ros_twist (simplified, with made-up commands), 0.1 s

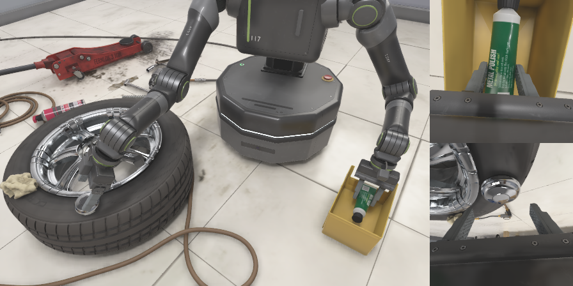R 762 -337 279, 42 -47 -78, 68 73 -8, 90. L 358 393 100, 29 -6 -96, -20 -98 0, 44. Camera 1028 186 868, -66 -32 -68, -40 92 -4

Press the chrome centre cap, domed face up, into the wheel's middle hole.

right_twist: {linear: {x: 0.017, y: -0.017, z: -0.079}, angular: {x: -0.01, y: -0.01, z: -0.09}}
right_gripper: {position: 0.090}
left_twist: {linear: {x: 0.004, y: 0.000, z: -0.168}, angular: {x: 0.00, y: 0.00, z: 0.00}}
left_gripper: {position: 0.038}
